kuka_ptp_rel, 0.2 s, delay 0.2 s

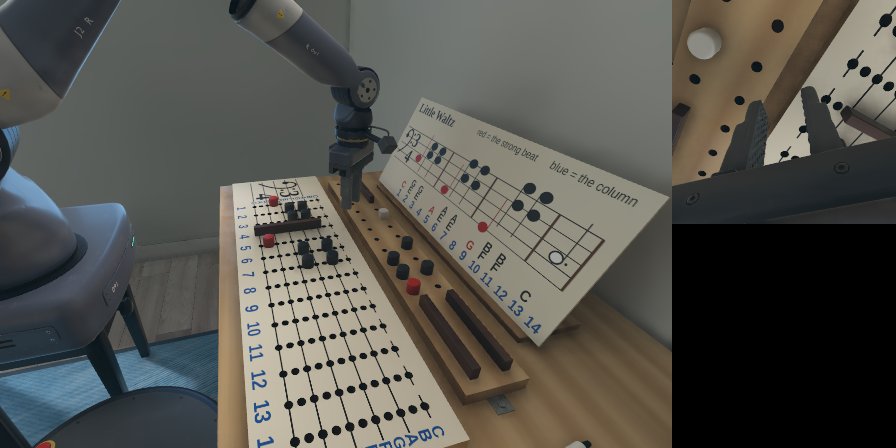R joints -16 56 69 0 55 61, 582 148 53, 0 -1 -100, -70 -72 1, 30. Torso joints 506. Base. Camera 359 -481 383, 25 83 -50, 96 -28 1

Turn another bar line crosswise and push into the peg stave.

PTP_REL {A1 -1.96, A2 3.35, A3 -6.98, A4 -0.09, A5 3.94, A6 10.39}
